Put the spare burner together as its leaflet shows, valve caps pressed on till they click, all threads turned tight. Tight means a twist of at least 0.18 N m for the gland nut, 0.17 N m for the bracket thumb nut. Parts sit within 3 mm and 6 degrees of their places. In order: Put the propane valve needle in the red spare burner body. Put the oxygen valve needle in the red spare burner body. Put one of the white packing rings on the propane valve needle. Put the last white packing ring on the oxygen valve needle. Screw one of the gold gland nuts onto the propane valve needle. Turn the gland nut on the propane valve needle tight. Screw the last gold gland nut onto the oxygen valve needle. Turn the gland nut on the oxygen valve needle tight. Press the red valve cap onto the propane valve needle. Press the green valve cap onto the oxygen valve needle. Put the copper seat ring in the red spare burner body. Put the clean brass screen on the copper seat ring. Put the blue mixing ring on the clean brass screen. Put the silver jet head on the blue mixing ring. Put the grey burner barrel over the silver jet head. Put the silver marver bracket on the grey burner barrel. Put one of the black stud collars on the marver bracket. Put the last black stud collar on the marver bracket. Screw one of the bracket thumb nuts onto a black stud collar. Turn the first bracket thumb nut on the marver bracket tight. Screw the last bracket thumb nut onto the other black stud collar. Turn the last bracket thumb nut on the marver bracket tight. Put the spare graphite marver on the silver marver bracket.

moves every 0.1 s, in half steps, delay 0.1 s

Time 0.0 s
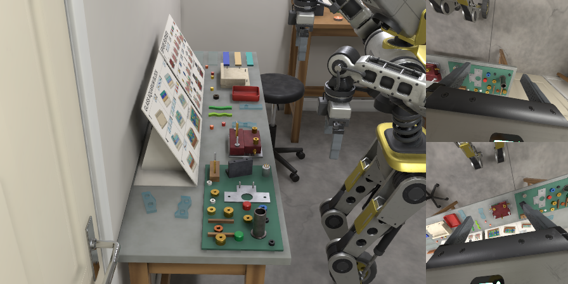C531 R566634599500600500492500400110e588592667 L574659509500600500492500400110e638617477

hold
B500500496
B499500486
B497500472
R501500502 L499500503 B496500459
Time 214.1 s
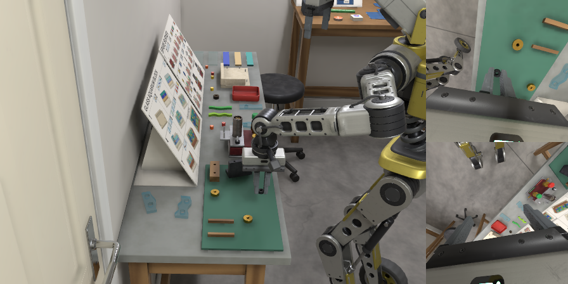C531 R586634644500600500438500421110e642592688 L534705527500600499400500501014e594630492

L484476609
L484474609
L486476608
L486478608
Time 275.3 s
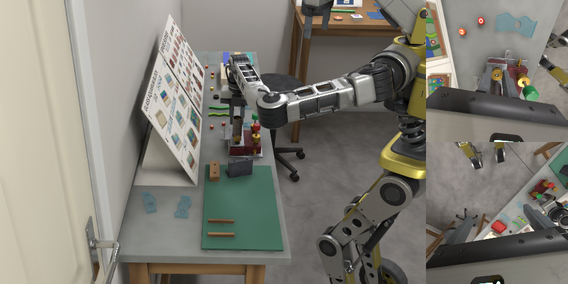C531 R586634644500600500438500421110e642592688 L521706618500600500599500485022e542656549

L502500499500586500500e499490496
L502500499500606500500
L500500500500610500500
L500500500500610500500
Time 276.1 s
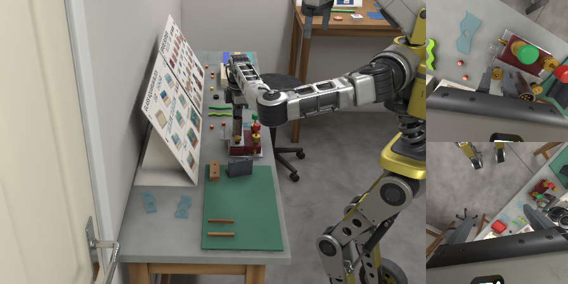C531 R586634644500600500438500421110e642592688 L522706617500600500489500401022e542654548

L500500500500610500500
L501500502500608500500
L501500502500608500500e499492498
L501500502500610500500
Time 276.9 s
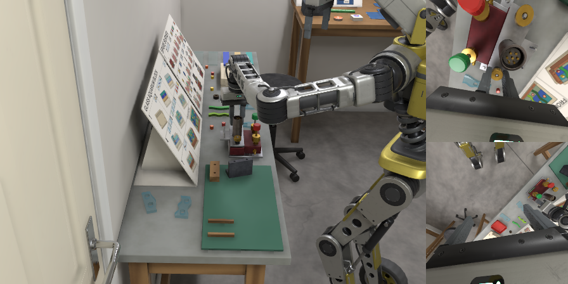C531 R586634644500600500438500421110e642592688 L521706617500600500400500506022e542653548

L501500504502608499500
L501500504500610500500
L503500501500610500500
L503500501500608500500
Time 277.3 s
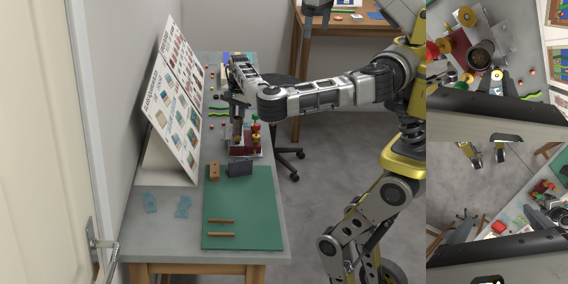C531 R586634644500600500438500421110e642592688 L521706617500600500435500576022e541651548

L503500501500608500500
L503500501500610500500
L503500501500610500500e499494503
L503500501499610498500
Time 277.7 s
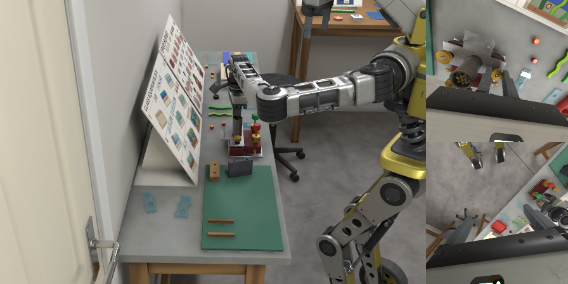C531 R585634644500600500438500421110e642592688 L521706618499600500510500600022e541651548

L503500501499608498500
L503500501500608500500
L503500501500602500500e499492498
L502500499500566500500
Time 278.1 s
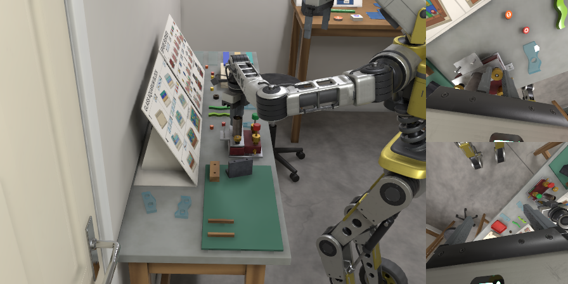C531 R585634644500600500438500421110e642592688 L521706618499600500583500555022e541650548

hold
L502500499
hold
L502500499499500498510
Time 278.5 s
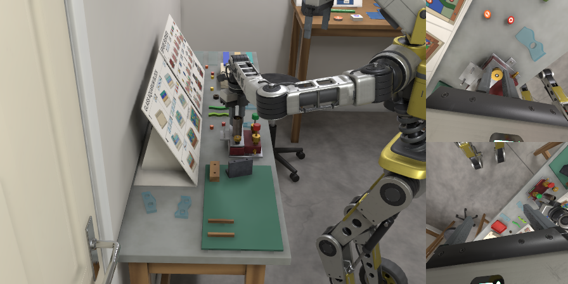C531 R586634644500600500438500421110e642592688 L521706618499600500589500546022e541650548

L502500499499500498509
L500500500500492500500
L500500500500454500500
L500500500500414500500
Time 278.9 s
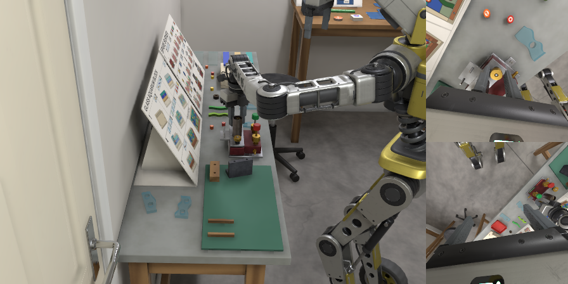C531 R586634644500600500438500421110e642592688 L522706618500600500586500551031e541650548

L499500498500394500500
L500500500500392500500
L500500500500390500500e500500500
L500500500500390500500
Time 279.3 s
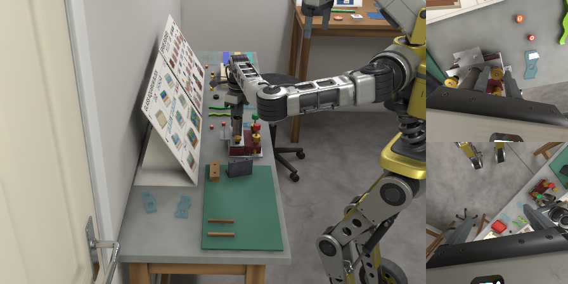C531 R586634644500600500438500421110e642592688 L522706618500600500527500596031e541651548

L500500500500392500500
L500500500500392500500
L500500500500392500500
L500500500500390500500e499498503
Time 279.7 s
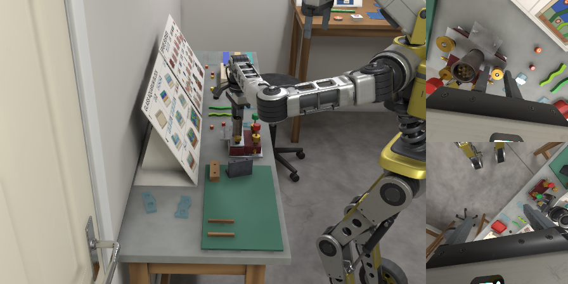C531 R586634644500600500438500421110e642592688 L522706618500600501449499586031e542652548

L500500500499390498500
L500500500499392498500
L500500500500392500500
L500500500498392501500
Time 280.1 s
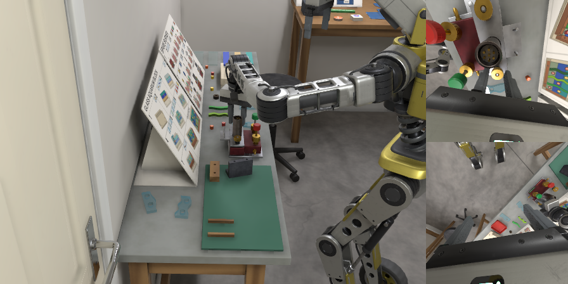C531 R586634644500600500438500421110e642592688 L522706618500600500402500522031e542653548

L500500500500390500500e500500500
L500500500500390500500
L500500500500392500500
L500502500499392498500
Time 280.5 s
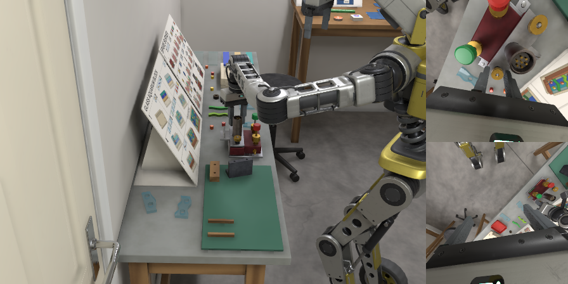C531 R586634644500600500438500421110e642592688 L521706618500600500417500445031e542653548

L500500500500392500500
L500500500500392500500e500500500
L500500500500390500500
L500498500500390500500
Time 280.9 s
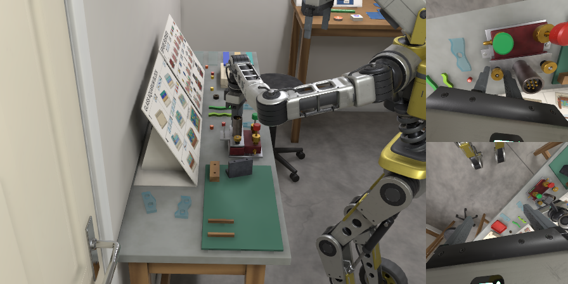C531 R586634644500600500438500421110e642592688 L521706618500600500482500402031e542654548

L500500500500392500500
L500500500500392500500
L500500500500390500500e500500500
L500500500500390500500
